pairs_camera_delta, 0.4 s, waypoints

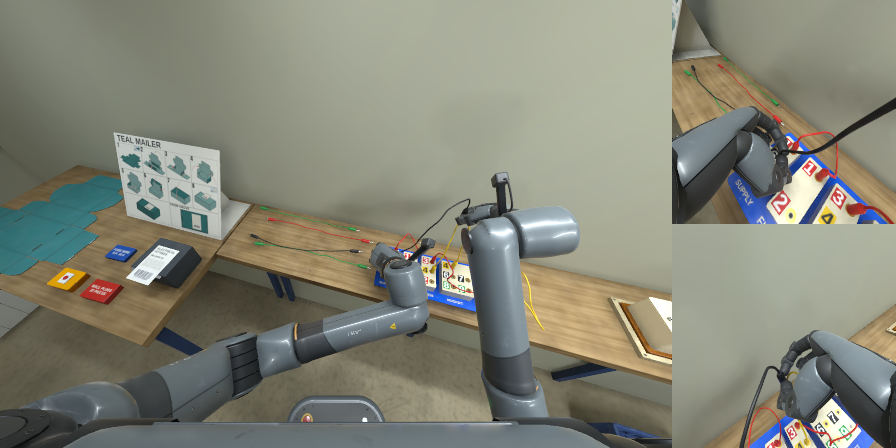R 311 -19 550, -40 3 92, 89 -20 40, 0, tips 14 36 108, 25 56 110, 6 46 63, -14 43 56. L 176 96 654, 56 21 80, 71 39 -59, 0, tips 16 -37 107, 24 -50 107, 6 -44 67, -13 -40 59. Base. Head 0 48. Camera 622, 0 -67 -74

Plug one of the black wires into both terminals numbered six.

R: position x=+0 y=+0 z=+1 rotation rx=-0.1 ry=+0.0 rz=+0.0 thumb thumb_x=+3 thumb_y=+12 thumb_z=-6 index index_x=-1 index_y=-12 index_z=-8 middle middle_x=+0 middle_y=+0 middle_z=+0 ring ring_x=+0 ring_y=+0 ring_z=+0 | L: position x=-2 y=+7 z=+11 rotation rx=-0.1 ry=-0.1 rz=+0.0 thumb thumb_x=+3 thumb_y=-11 thumb_z=-6 index index_x=-1 index_y=+7 index_z=-4 middle middle_x=+0 middle_y=-1 middle_z=-4 ring ring_x=+0 ring_y=-2 ring_z=-2 | base forward=+0 left=+0 turn_left=+0.0
